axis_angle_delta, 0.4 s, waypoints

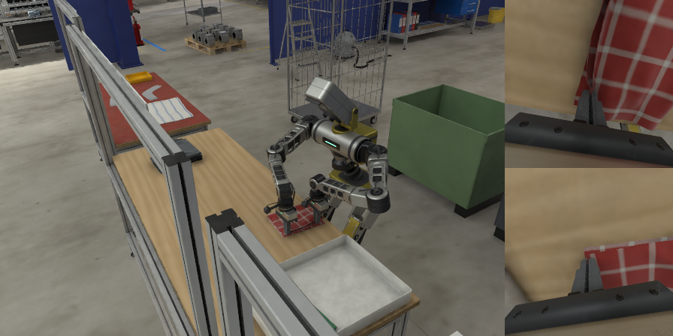R 479 127 823, 1 8 -100, -11 -99 -8, 3. L 320 143 819, 0 0 -100, -11 -99 0, 3. Base. Camera 1315 1222 1977, -45 -73 -51, -83 55 -6

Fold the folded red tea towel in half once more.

right position: 0.0 -0.2 0.0; rotation: -0.49 0.87 -0.02 0.3; gripper: 0.3
left position: 0.0 -0.2 0.0; rotation: 0.01 0.23 0.97 0.4; gripper: 0.0
base: 0.0 0.0 0.0
